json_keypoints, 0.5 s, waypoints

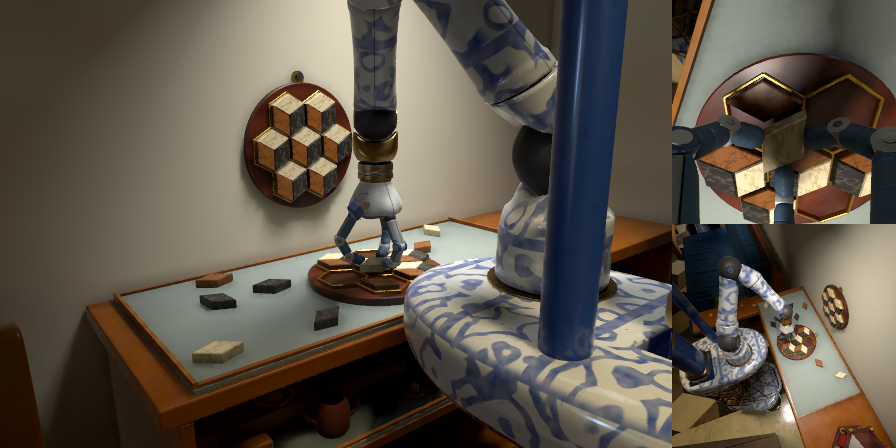R 376 39 59, 0 0 -100, 100 1 0, 37, tips 0 -27 133, 23 14 133, -22 13 133. Base. Camera -343 622 374, 79 -55 -25, -58 -82 -3
{"arm": {"points": [375.8, 38.4, 179.4, 347.5, 38.7, 59.3, 404.4, 39.1, 59.4], "thumb": [0.0, -26.9, 132.7], "index": [22.7, 13.9, 132.5], "middle": [-22.3, 13.2, 132.8]}, "base": [0.0, 0.0, 0.000]}

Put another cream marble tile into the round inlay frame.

{"arm": {"points": [377.4, 37.2, 173.5, 354.6, 35.8, 53.8, 397.2, 36.6, 53.3], "thumb": [0.0, -22.8, 130.7], "index": [20.7, 9.9, 130.5], "middle": [-19.2, 9.6, 131.0]}, "base": [0.1, 0.0, 0.000]}
